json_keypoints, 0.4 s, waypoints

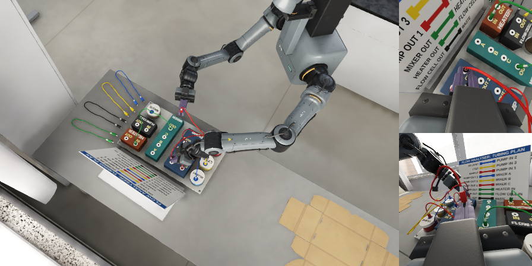R 666 163 924, 40 92 0, 92 -40 0, 4. L 746 362 866, 53 -22 -82, -39 -92 0, 12. Base. Camera 810 874 2249, -14 -40 -91, -97 24 4
{"right": {"points": [618.4, 53.1, 924.3, 654.8, 168.0, 923.7, 676.9, 158.5, 923.8]}, "left": {"points": [682.1, 388.6, 964.6, 739.4, 347.1, 866.4, 751.8, 376.2, 866.4]}, "base": [0.0, 0.0, 0.000]}

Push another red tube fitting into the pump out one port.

{"right": {"points": [618.2, 53.0, 924.4, 656.5, 167.2, 923.6, 674.9, 159.3, 923.8]}, "left": {"points": [683.3, 389.2, 942.2, 742.9, 353.0, 844.1, 750.8, 371.4, 844.1]}}
